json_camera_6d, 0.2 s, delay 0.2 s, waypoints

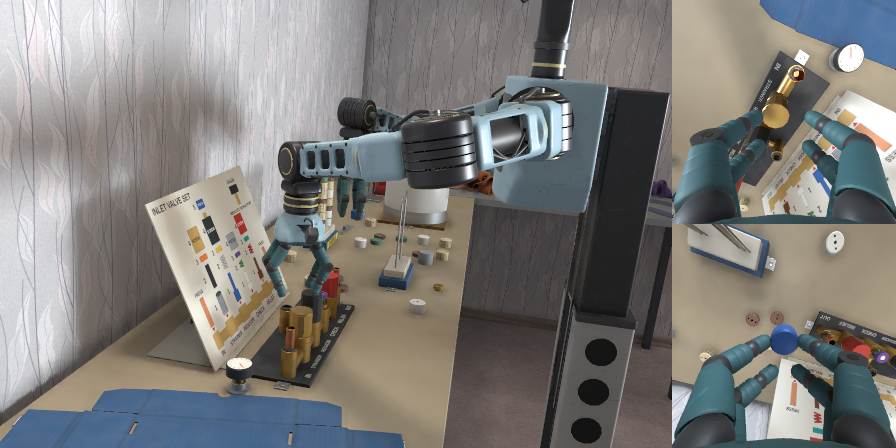R 31 -32 1489, -7 96 26, 11 27 -96, 25, tips 19 -20 131, 19 21 131, -19 16 130, -19 -14 129. L -70 107 1141, -7 97 25, -96 1 -30, 42, tips 19 29 131, 19 -29 131, -19 -29 131, -19 29 131. Base. Camera 1348, 7 -96 -25
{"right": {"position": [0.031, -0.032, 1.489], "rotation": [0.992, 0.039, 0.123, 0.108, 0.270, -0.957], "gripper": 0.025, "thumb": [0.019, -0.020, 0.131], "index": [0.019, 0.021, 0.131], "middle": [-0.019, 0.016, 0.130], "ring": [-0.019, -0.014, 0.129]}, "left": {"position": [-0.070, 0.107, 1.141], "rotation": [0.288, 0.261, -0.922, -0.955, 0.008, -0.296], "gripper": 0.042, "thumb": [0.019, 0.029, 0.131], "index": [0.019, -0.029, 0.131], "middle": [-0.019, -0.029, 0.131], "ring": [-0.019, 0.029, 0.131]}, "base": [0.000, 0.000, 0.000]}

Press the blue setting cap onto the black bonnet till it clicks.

{"right": {"position": [0.023, 0.003, 1.354], "rotation": [0.888, -0.060, 0.455, 0.454, 0.258, -0.853], "gripper": 0.009, "thumb": [0.019, -0.015, 0.129], "index": [0.019, 0.012, 0.128], "middle": [-0.019, 0.013, 0.129], "ring": [-0.019, -0.012, 0.129]}, "left": {"position": [-0.070, 0.106, 1.141], "rotation": [0.287, 0.261, -0.922, -0.955, 0.008, -0.296], "gripper": 0.042, "thumb": [0.019, 0.029, 0.131], "index": [0.019, -0.030, 0.131], "middle": [-0.019, -0.030, 0.131], "ring": [-0.019, 0.029, 0.131]}, "base": [0.000, 0.000, 0.001]}
